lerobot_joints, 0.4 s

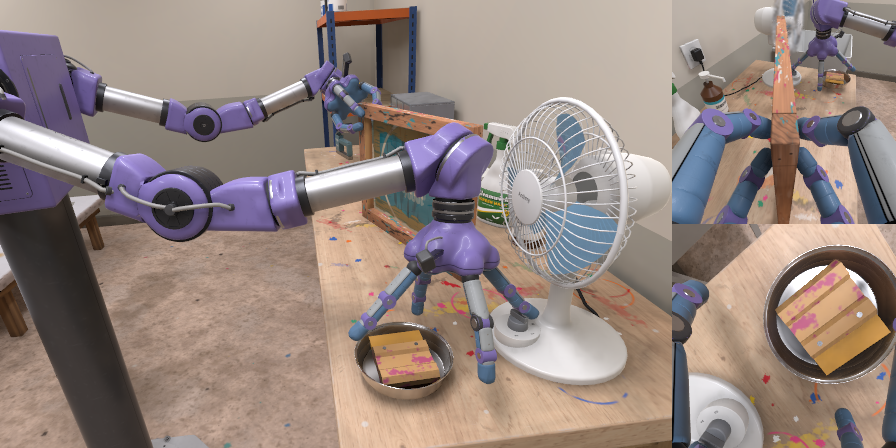R joints 58 21 41 45 -131 -57, 703 -553 60, -12 -19 -97, 5 98 -20, 195, tips 0 -110 179, 145 0 158, 0 109 179, -149 -1 154. L joints 62 4 46 108 -112 99, 806 51 290, 12 -93 -34, -67 -33 66, 32, tips 0 26 176, 26 0 176, 1 -26 176, -25 2 176. Camera 409 -1011 485, 25 88 -40, 95 -29 -6
{"right_j1.pos": 57.8, "right_j2.pos": 20.6, "right_j3.pos": 41.4, "right_j4.pos": 45.5, "right_j5.pos": -130.6, "right_j6.pos": -57.2, "right_grip.pos": 100, "right_thumb_x.pos": 0.0, "right_thumb_y.pos": -109.8, "right_thumb_z.pos": 179.1, "right_index_x.pos": 145.4, "right_index_y.pos": -0.3, "right_index_z.pos": 158.2, "right_middle_x.pos": -0.4, "right_middle_y.pos": 109.2, "right_middle_z.pos": 179.3, "right_ring_x.pos": -149.3, "right_ring_y.pos": -0.8, "right_ring_z.pos": 154.1, "left_j1.pos": 62.0, "left_j2.pos": 3.6, "left_j3.pos": 45.6, "left_j4.pos": 107.9, "left_j5.pos": -111.5, "left_j6.pos": 99.4, "left_grip.pos": 17, "left_thumb_x.pos": 0.0, "left_thumb_y.pos": 26.5, "left_thumb_z.pos": 176.4, "left_index_x.pos": 26.2, "left_index_y.pos": -0.4, "left_index_z.pos": 176.1, "left_middle_x.pos": 1.1, "left_middle_y.pos": -25.6, "left_middle_z.pos": 176.1, "left_ring_x.pos": -25.0, "left_ring_y.pos": 1.6, "left_ring_z.pos": 176.1}

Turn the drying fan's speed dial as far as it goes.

{"right_j1.pos": 54.9, "right_j2.pos": 21.4, "right_j3.pos": 44.5, "right_j4.pos": 48.3, "right_j5.pos": -133.3, "right_j6.pos": -54.7, "right_grip.pos": 100, "right_thumb_x.pos": 0.0, "right_thumb_y.pos": -110.7, "right_thumb_z.pos": 178.7, "right_index_x.pos": 146.4, "right_index_y.pos": -0.3, "right_index_z.pos": 157.5, "right_middle_x.pos": -0.4, "right_middle_y.pos": 109.5, "right_middle_z.pos": 179.2, "right_ring_x.pos": -147.7, "right_ring_y.pos": -2.8, "right_ring_z.pos": 153.6, "left_j1.pos": 61.9, "left_j2.pos": 3.7, "left_j3.pos": 45.5, "left_j4.pos": 108.0, "left_j5.pos": -111.6, "left_j6.pos": 99.3, "left_grip.pos": 9, "left_thumb_x.pos": 1.0, "left_thumb_y.pos": 16.4, "left_thumb_z.pos": 170.7, "left_index_x.pos": 16.2, "left_index_y.pos": 9.4, "left_index_z.pos": 170.5, "left_middle_x.pos": -8.6, "left_middle_y.pos": -17.5, "left_middle_z.pos": 172.0, "left_ring_x.pos": -17.1, "left_ring_y.pos": -8.2, "left_ring_z.pos": 172.2}
